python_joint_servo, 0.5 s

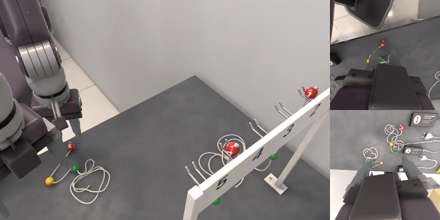R joints 19 -6 11 123 0 51 11, 314 -274 221, 0 0 -100, -50 -86 0, 94. L joints -53 18 23 114 0 25 164, 255 -72 70, 0 0 -100, 93 36 0, 34. Torso joints 652. Camera 535 -447 602, -8 68 -73, 99 14 2
right.servo_j([0.323, -0.099, 0.196, 2.151, 0.004, 0.890, 0.200])
right.gripper.move(0.094)
left.servo_j([-0.929, 0.309, 0.399, 1.995, 0.000, 0.433, 2.863])
left.gripper.move(0.034)
torso.move(0.652)

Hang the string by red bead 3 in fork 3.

left.servo_j([-0.944, 0.381, 0.473, 1.994, 0.000, 0.290, 2.879])
